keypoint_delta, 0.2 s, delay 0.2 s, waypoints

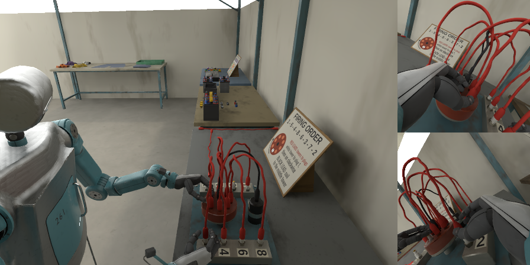R 8 607 560, 24 8 97, 95 -23 -21, 25, tips 17 27 125, 22 67 126, 3 67 126. L 21 579 708, 60 34 -72, -79 10 -61, 24, tips 16 -27 124, 22 -67 126, 3 -65 125. Base. Camera 699, -1 41 91, 100 2 0

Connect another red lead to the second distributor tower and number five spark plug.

R496487484495501501505499499t498497499i499502500m501503499 L491486513495500497503500503t499502501i500497500m500496501 B500500500
